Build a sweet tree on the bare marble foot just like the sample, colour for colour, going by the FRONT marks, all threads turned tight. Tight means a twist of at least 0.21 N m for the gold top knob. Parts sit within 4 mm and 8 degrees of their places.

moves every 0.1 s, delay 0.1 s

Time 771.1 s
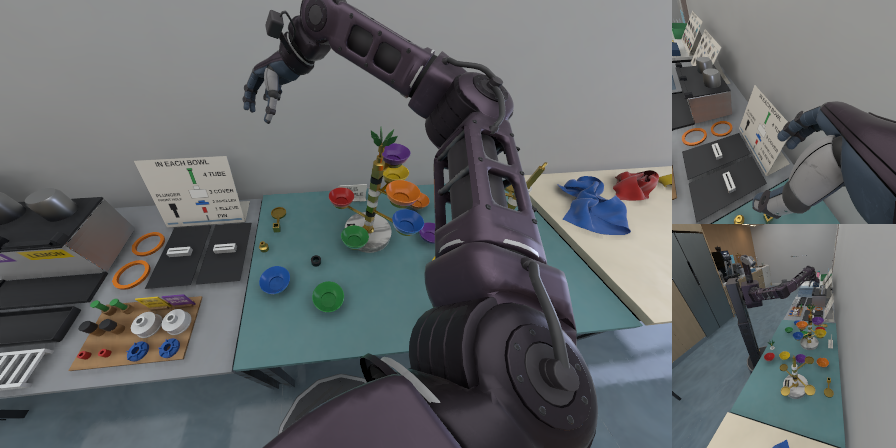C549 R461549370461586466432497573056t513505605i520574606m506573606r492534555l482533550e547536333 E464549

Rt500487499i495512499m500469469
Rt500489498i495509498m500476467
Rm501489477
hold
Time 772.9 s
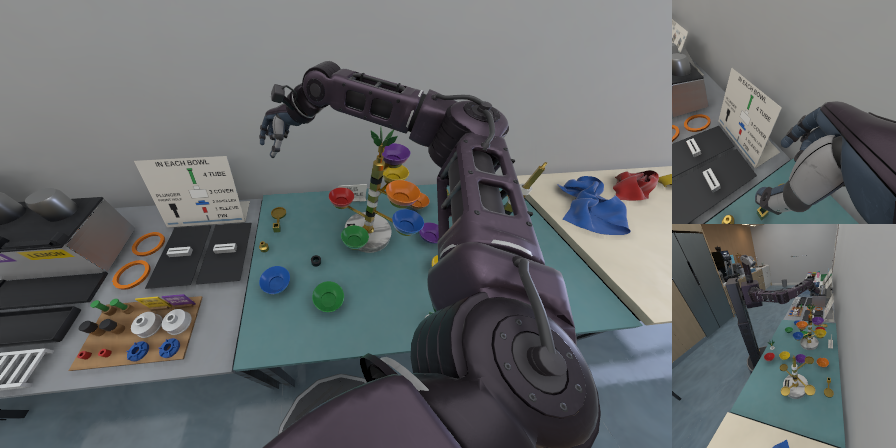C549 R459578375454586475447496585030t513511605i513569605m505536563r492534555l482533550e550546333 E464549

R496572510501515501500t500506500i500493500
R496573510501515501500t500499500i499500500l500500501
R496573510501514501500
R496573510501514501500i500503500
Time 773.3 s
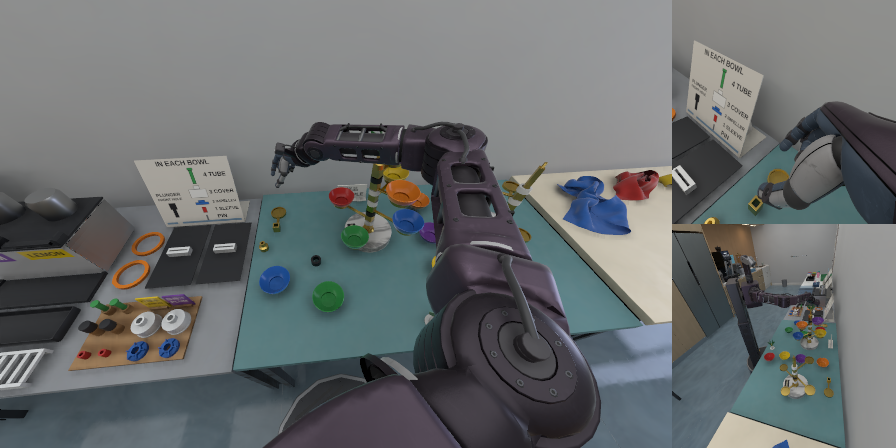C549 R457602379450585484461495592025t513513605i513565605m505536562r492534555l482533550e549553334 E464549

R495573511501515501500
R495572511501515501500t500499500e477546495
R496565510501514500500e475545493
R497556508502512500500e477540491
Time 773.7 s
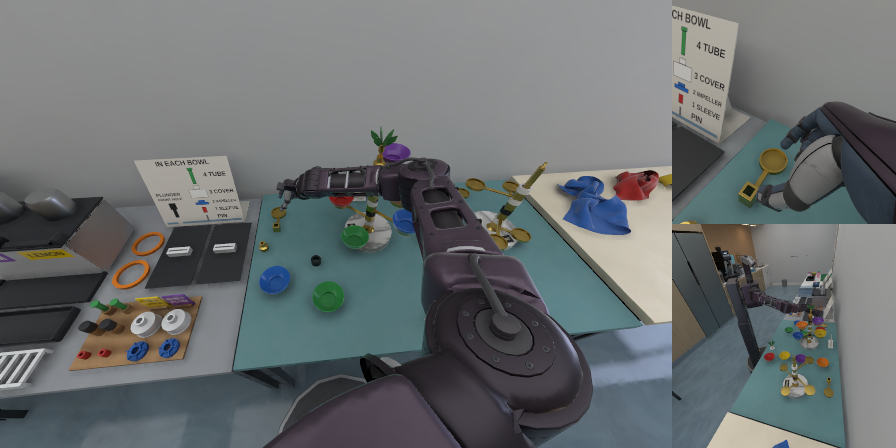C549 R456629383447585493478494597028t513511605i513567605m505536562r492534555l482533551e541569334 E464549

R498541506502510500500
R499528505501507500500
R499514503
hold
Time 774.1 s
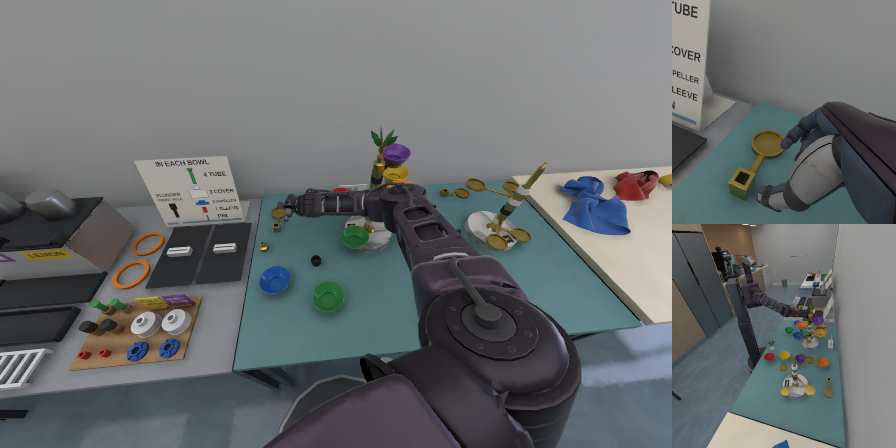C549 R455644386447585499489494599028t513511605i513568605m505536562r492534555l482533551e534582330 E464549

hold
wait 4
R500498499
hold
hold
